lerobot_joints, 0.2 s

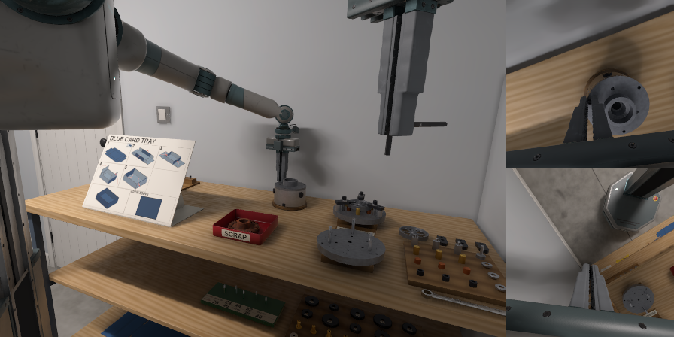R joints 115 71 -104 132 -78 92 -123, 426 -358 371, 0 0 -100, -6 100 0, 4. L joints 76 46 -98 67 88 -70 -125, 692 433 96, 0 0 -100, 55 -84 0, 9. Torso joints 898. Base. Camera 167 -599 390, 35 91 -21, 93 -36 1
{"right_j1.pos": 114.5, "right_j2.pos": 71.0, "right_j3.pos": -104.3, "right_j4.pos": 132.3, "right_j5.pos": -78.3, "right_j6.pos": 91.5, "right_j7.pos": -123.2, "right_grip.pos": 3, "left_j1.pos": 76.3, "left_j2.pos": 45.5, "left_j3.pos": -97.8, "left_j4.pos": 66.6, "left_j5.pos": 88.0, "left_j6.pos": -70.0, "left_j7.pos": -124.7, "left_grip.pos": 7, "t1.pos": 898.0, "forward.pos": 0.0, "left.pos": 0.0, "turn_left.pos": 0.0}

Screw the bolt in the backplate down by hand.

{"right_j1.pos": 114.5, "right_j2.pos": 71.0, "right_j3.pos": -104.3, "right_j4.pos": 132.3, "right_j5.pos": -78.3, "right_j6.pos": 91.5, "right_j7.pos": -123.2, "right_grip.pos": 0, "left_j1.pos": 76.0, "left_j2.pos": 45.5, "left_j3.pos": -97.0, "left_j4.pos": 66.5, "left_j5.pos": 87.5, "left_j6.pos": -70.5, "left_j7.pos": -160.4, "left_grip.pos": 0, "t1.pos": 897.9, "forward.pos": 0.0, "left.pos": 0.0, "turn_left.pos": 0.0}
